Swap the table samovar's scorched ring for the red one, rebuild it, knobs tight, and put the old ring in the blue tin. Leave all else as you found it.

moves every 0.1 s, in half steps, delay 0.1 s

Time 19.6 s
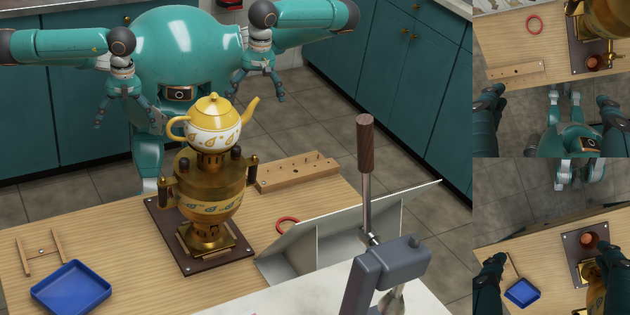C537 R436730579499600500597501525126t500425646i512574647m488574647e363686589 L521713593500600500403500475126t500575645i512426647m488426647e578671637

hold
R500494500 L500494500e502506493
R500482500e503506490 L501482502e504510483
R501468502e505504485 L499468503e505504479
R500456500498500501500e506492487 L498454501498500501500e500494478
R500444500e509482490 L500444500e497488480
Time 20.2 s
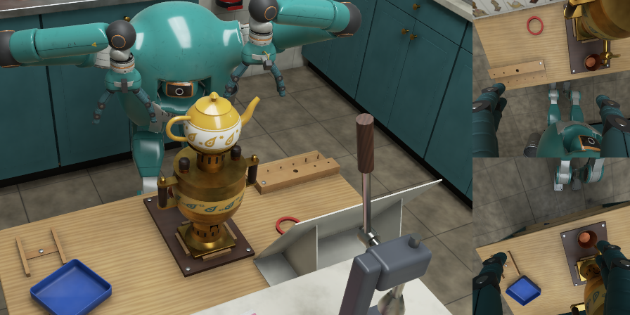C537 R436725579500600500597500525126t500425646i512574647m488574647e364686587 L521708593500600499403500475126t500575645i512426647m488426647e579672634

R501448502e509478495 L501448502e494482485
R501460502500500500500e504476499 L501460502499500498500e495478493
R498466501e501476502 L498468501e496476495
R500464500e501472502 L498464501e497474497
R500460500e503470503 L500460500e496470500
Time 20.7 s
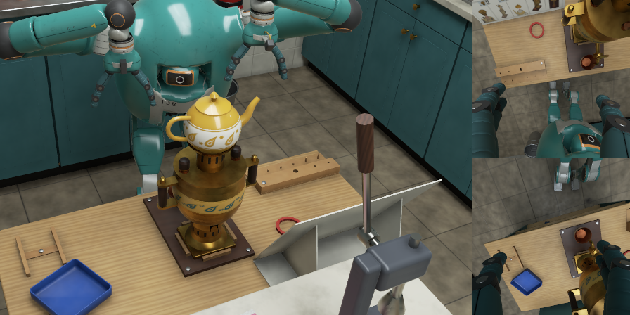C537 R436712579500600499597501525126t500425646i512574647m488574647e365680586 L520695593501600498403500475126t500575645i512426647m488426647e578667631

R500460500e503470503 L500460500e496472500
R500460500e504472505 L500460500e494472500
R499464498e504474505 L499464498e494476500
R499478498e504484505 L500480496503500501500e496486500
R501496497503500501500e505498502 L502498495e497500497
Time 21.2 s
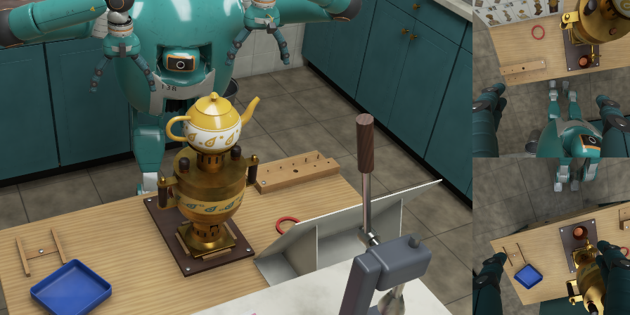C537 R436702579500600499597501525126t500425646i512574647m488574647e367672587 L520685593501600498403500475126t500575645i512426647m488426647e576659631

Re504506499 Le499506496
R502506499
hold
L499492503500500500500
hold
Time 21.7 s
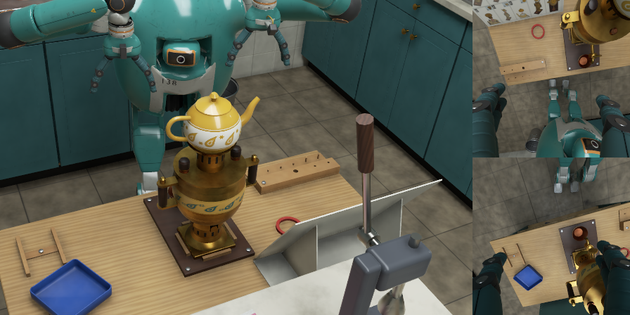C537 R436702579499600500597501525126t500425646i512574647m488574647e368672587 L521685593500600500403500475126t500575645i512426647m488426647e576660630

Lt500503499i500497499m500497499
Lt500511494i500489495m500489495
Lt500520487i500479488m500479488
Lt500523482i500476484m500476484
Lt500519484i500481486m500481486
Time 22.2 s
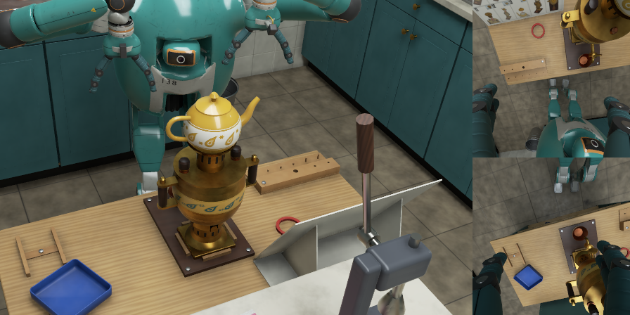C537 R436702579499600500597501525126t500425646i512574647m488574647e367672587 L521685593500600500403500475126t500588638i512413640m488413640e576659630

Lt500510490
Lt500504496
hold
hold
B501498502
B504493507
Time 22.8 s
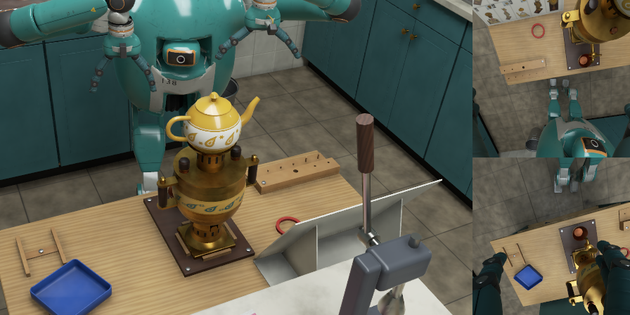C537 R436702579499600500597501525126t500425646i512574647m488574647e367672587 L521685593500600500403500475126t500602626i512398629m488398629e576659630

R497500499 L499500498 B508486513
B511479519
B514474523
B516470527
B518468530
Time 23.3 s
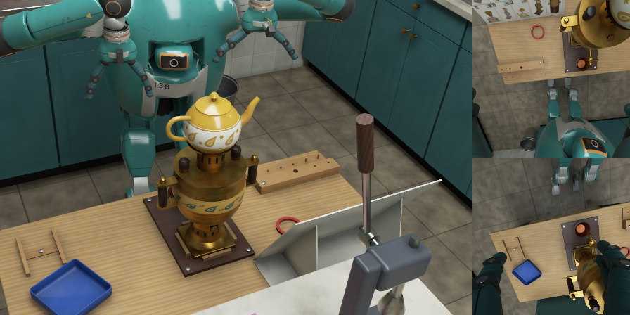C537 R434702570499600500595501531126t500425646i512574647m488574647e366672575 L518685589500600500405500469126t500602626i512398629m488398629e571659630

B518467532
B518467532
B518468530
B516471527
B514475523
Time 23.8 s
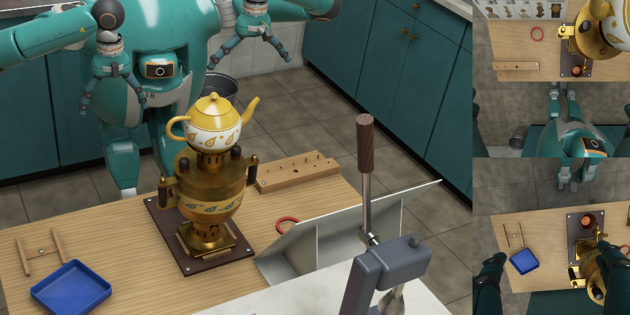C537 R433702553499600500591501542126t500425646i512574647m488574647e365672551 L514685582500600500409500458126t500602626i512398629m488398629e563659629

B511480519
B507486513
B504493507
hold
hold
